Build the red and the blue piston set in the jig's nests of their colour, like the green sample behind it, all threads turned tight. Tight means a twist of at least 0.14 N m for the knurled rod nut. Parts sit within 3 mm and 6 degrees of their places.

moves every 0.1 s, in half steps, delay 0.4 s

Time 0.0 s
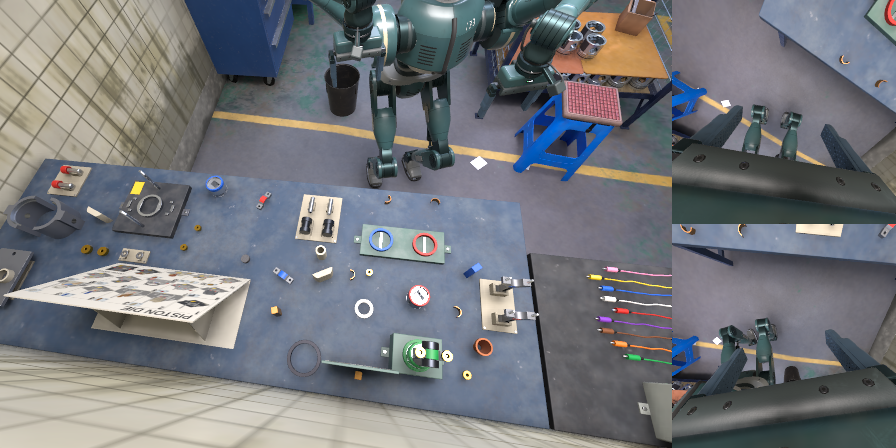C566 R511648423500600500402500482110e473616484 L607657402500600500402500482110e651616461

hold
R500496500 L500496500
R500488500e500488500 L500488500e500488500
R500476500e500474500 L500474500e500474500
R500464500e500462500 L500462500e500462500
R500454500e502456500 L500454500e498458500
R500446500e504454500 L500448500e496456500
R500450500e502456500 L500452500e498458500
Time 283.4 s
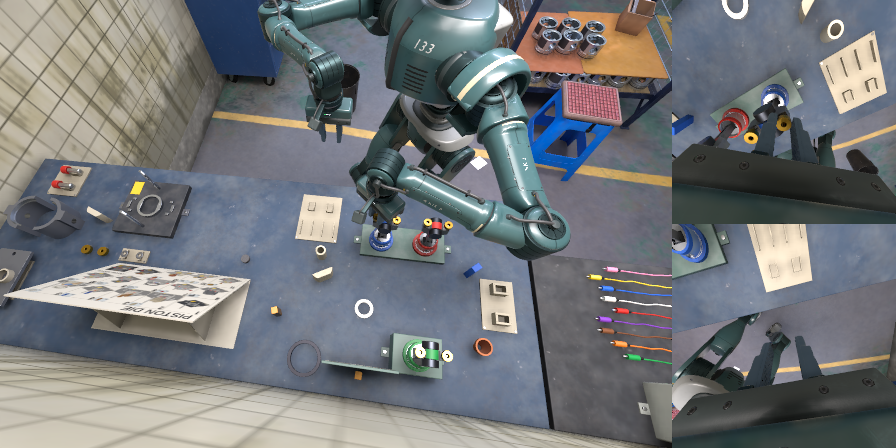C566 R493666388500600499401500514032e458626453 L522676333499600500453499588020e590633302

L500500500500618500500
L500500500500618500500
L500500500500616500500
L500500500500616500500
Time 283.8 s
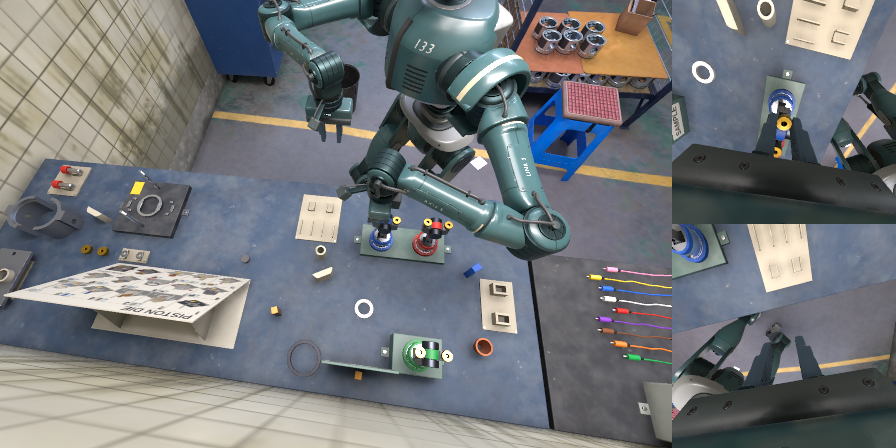C566 R493666388500600499401500514032e458626453 L522677333499600500524500597019e591633302

L500500500500618500500
L500500500500618500500e500496500
L500500500500616500500
L500500500500616500500
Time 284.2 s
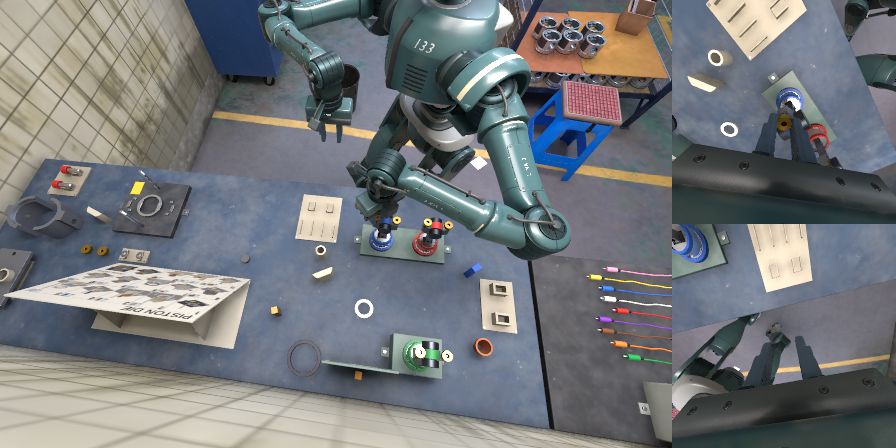C566 R493666388500600499401500514032e458626453 L522677333499600500589501546019e591633302

L500502500500616500500
L500502500498616499500
L500502500498616499500
L503502499501618498500
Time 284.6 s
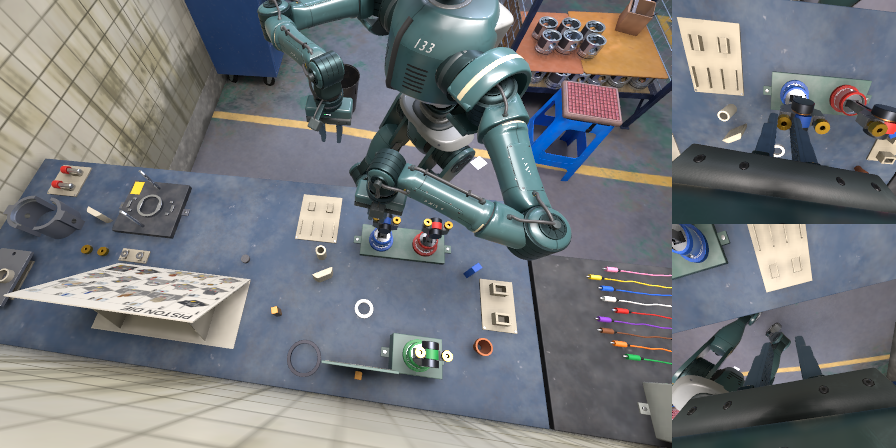C566 R493666388500600499401500514032e458626453 L522677333499600500593501464019e591633302

L503500499501610498500e503496499
L501502498500570500500
L500502500
L500502500500504500500
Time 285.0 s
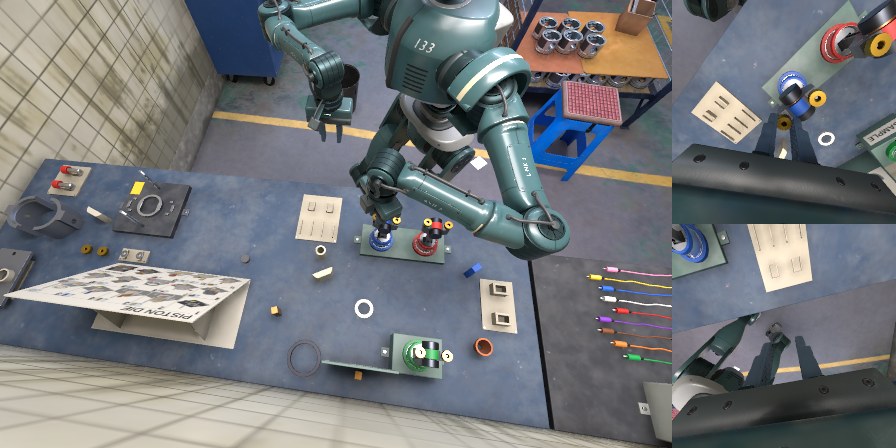C566 R493666388500600499401500514032e458626453 L522677333499600500536500407019e590633302

hold
hold
L500502500500500500510
L500502500500500500509
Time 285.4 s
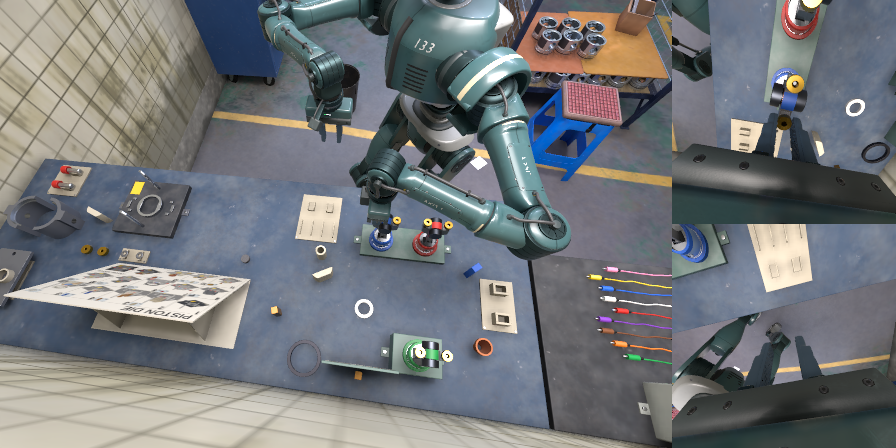C566 R493666388500600499401500514032e458626453 L522677333499600500484500401019e591633302

hold
hold
L500498500500492500500
L500498500500452500500
